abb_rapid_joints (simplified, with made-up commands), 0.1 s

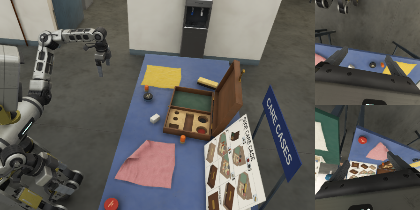R joints 138 66 -101 116 109 -80 13, 417 -226 250, 48 26 -84, -61 78 -11, 110. L joints 6 135 0 87 135 -98 -2, 330 456 271, 0 0 -100, 0 100 0, 110. Torso joints 280. Base. Camera 797 -644 1037, -10 74 -66, 99 17 3
T_ROB_R: MoveAbsJ [137.7,65.9,-101.0,115.7,108.9,-80.2,12.7], v10, fine, tool0;
T_ROB_R: g_MoveTo 110.0;
T_ROB_L: MoveAbsJ [6.2,134.6,0.5,87.3,134.5,-98.4,-1.6], v10, fine, tool0;
T_ROB_L: g_MoveTo 110.0;
Set_torso [279.8];
Set_base [0.0,0.0,0.0];

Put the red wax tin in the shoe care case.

T_ROB_R: MoveAbsJ [137.9,67.2,-101.3,116.0,112.2,-85.6,15.0], v200, fine, tool0;
